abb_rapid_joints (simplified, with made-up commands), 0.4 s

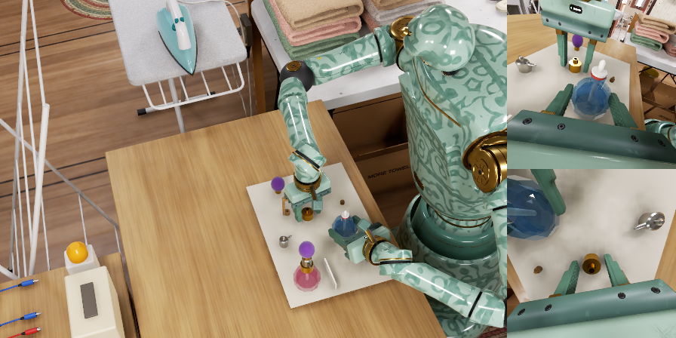R joints 95 9 -89 91 115 -109 -163, 488 21 27, 0 0 -100, 98 18 0, 47. L joints 25 59 -37 128 -95 39 -58, 416 104 37, 24 -90 -38, -97 -25 0, 65. Torso joints 198. Camera 847 1086 1479, -14 -65 -75, -96 28 -6
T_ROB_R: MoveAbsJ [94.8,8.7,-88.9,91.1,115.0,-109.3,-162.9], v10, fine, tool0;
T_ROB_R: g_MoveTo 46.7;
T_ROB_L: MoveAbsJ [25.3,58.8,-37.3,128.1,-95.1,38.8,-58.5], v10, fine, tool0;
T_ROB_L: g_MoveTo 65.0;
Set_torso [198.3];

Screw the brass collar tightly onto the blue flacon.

T_ROB_R: MoveAbsJ [94.6,8.8,-88.9,91.1,114.8,-109.2,-163.0], v10, fine, tool0;
T_ROB_R: g_MoveTo 26.7;
T_ROB_L: MoveAbsJ [25.4,58.7,-37.4,128.1,-95.3,38.8,-58.3], v10, fine, tool0;
T_ROB_L: g_MoveTo 54.8;
